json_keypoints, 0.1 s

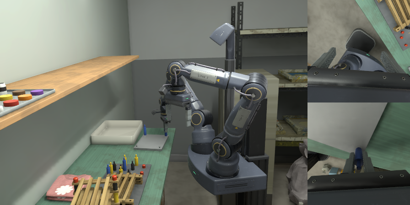R 204 -629 62, 0 0 -100, 9 -100 0, 18. L 297 241 410, 0 0 -100, 50 -87 0, 110. Base. Camera 556 1429 793, -13 -96 -24, -99 14 -4
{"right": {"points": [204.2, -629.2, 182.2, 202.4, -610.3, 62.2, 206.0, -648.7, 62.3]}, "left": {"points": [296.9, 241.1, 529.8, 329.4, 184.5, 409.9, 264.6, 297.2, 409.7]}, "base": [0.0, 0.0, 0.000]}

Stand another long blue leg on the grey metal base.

{"right": {"points": [204.5, -628.7, 181.4, 202.0, -603.5, 61.3, 206.8, -654.4, 61.4]}, "left": {"points": [297.0, 241.2, 530.1, 329.4, 184.5, 410.3, 264.6, 297.2, 409.9]}}
